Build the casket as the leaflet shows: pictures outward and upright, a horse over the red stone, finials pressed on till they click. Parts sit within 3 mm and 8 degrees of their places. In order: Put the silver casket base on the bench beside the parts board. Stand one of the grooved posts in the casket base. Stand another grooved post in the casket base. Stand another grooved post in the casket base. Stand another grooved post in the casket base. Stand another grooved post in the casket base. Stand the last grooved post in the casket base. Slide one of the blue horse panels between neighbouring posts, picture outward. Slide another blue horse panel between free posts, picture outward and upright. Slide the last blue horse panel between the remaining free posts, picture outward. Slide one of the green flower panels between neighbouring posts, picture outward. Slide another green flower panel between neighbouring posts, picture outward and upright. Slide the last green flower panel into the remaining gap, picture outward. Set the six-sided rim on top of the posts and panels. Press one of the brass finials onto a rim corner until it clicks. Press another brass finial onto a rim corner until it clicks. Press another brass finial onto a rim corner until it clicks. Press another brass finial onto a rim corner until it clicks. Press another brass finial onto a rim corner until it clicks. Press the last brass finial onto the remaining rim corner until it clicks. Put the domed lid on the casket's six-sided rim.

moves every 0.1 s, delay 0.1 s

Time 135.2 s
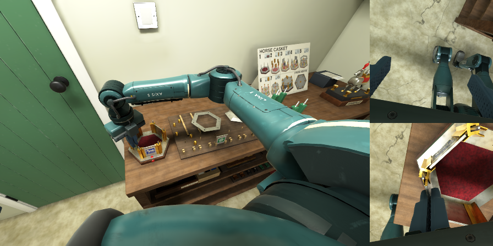C544 R452607327499600499566502575002e528549335 L411570256500600500587500549110e391492187 E471543

R500506500
R500506500
R500505500
R500505500
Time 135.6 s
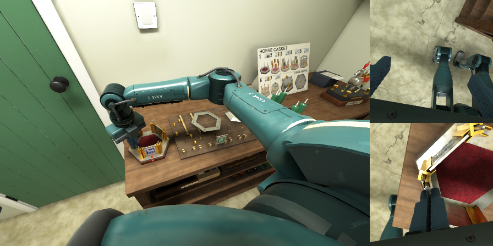C544 R452609327499600499566501575002e528550335 L411570256500600500587500549110e391492187 E471543

R500505500
hold
hold
hold
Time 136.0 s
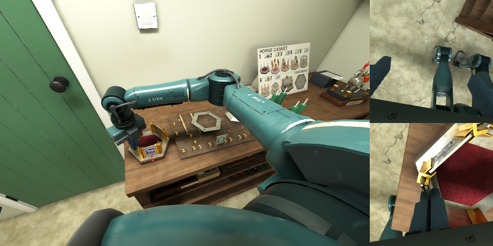C544 R452611327499600499566501575002e528551335 L410570256500600500587500549110e391492187 E471543

R500501500
R500501500500500500516
hold
hold
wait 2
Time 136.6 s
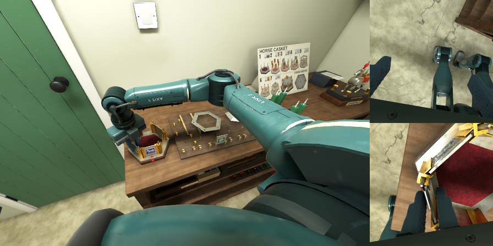C544 R452611327499600499566501575018e528551335 L411570256500600500587500549110e391492187 E471543

hold
R500494500
R500484500
R501473500e502482502
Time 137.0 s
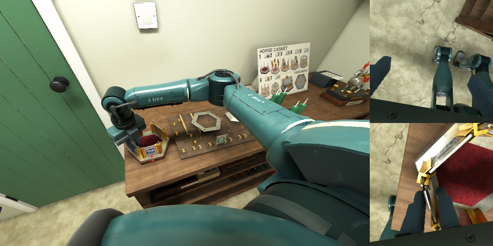C544 R452609327499600499566501575018e528550335 L411570256500600500587500549110e391492187 E471543

R504465501500499500500e503480502
R517467502500494500500e516483504 Le500499500
R535476505500488500500
R551488508500483499500
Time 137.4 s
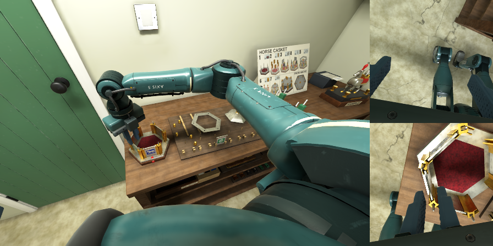C544 R457597327499600499561501579018e536543337 L411570256500600500587500549110e391492187 E471543

R557493510500481499500
R560500509499480499500
R560503509499480500500
R560505509500480500500
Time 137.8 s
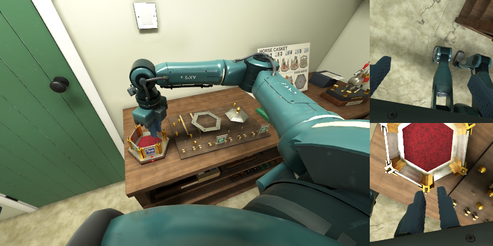C544 R481594331500600499538501593018e560543337 L411570256500600500587500549110e391492187 E471543

R561505510500480499500
R560506510500480499500
R560507509500480499500
R560508509500480500500
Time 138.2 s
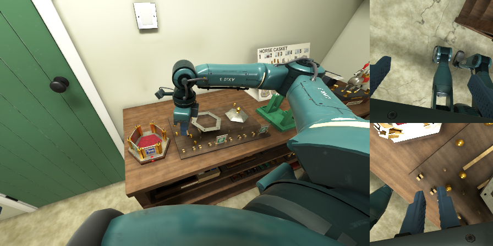C544 R506596335500600500509500600018e585544329 L411570256500600500587500549110e391492187 E471543

R559509509500480500500
R554510508500482499500
R546511507500485499500
R536511505500488499500
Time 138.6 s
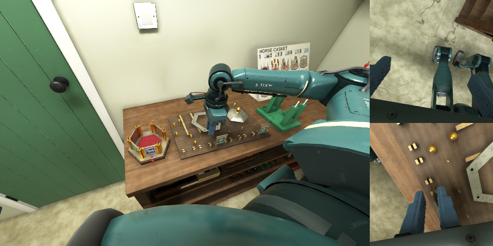C544 R530600338500600500482500598018e603544314 L410570256500600500587500549110e391492187 E471543

R524512504500492500500
R513509502500495500500
R505505501
hold
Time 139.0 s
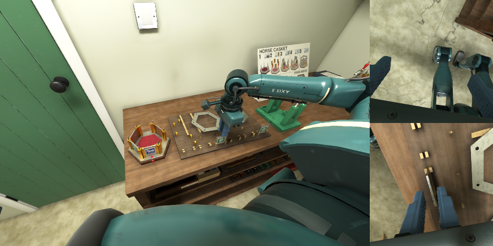C544 R539604340499600500472500596018e608544309 L410570256500600500587500549110e391492187 E471543

hold
hold
R499504500500500499500
R499509500
R500514500
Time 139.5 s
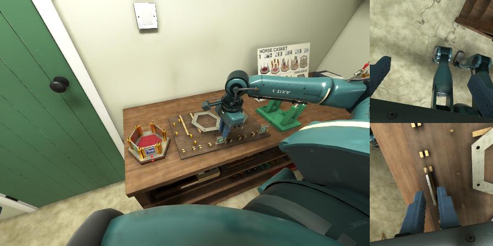C544 R538606340500600500472500596018e607545310 L411570256500600500587500549110e391492187 E471543

R500516500
R500516500
R500514500
R500508500
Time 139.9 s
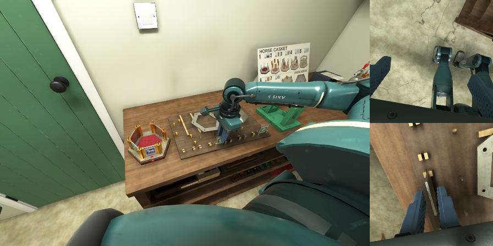C544 R538612340501600500472500596018e607546311 L411570256500600500587500549110e391492187 E471543

hold
hold
R500500500500499500482
hold
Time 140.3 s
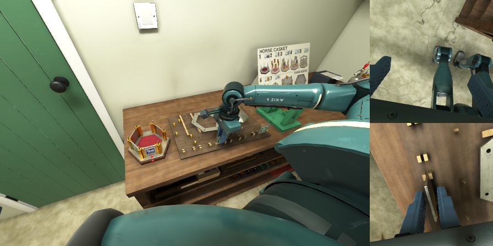C544 R538614340500600500471500596018e607546311 L411570256500600500587500549110e391492187 E471543

hold
hold
hold
hold
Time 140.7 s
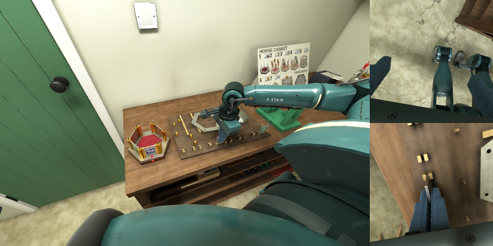C544 R538614340500600500471500596002e607546311 L411570256500600500587500549110e391492187 E471543

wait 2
R500490500
R498479500
R487473499500494500500
R473473498499487500500e483495519
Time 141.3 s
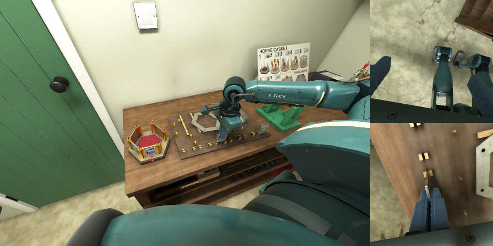C544 R536607340500600500468500595002e606545312 L410570256500600500587500549110e391492187 E471543

R459474497499479500500e470494530
R450476497500475500500
R445478496500472500500
R443479495500471501500
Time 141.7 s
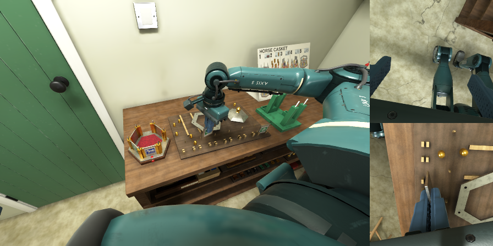C544 R517596338501600500438500578002e591543325 L411570256500600500587500549110e391492187 E471543

R443482495500471501500
R442483495500471500500
R443486495500472500500
R445490495500472501500e447492513
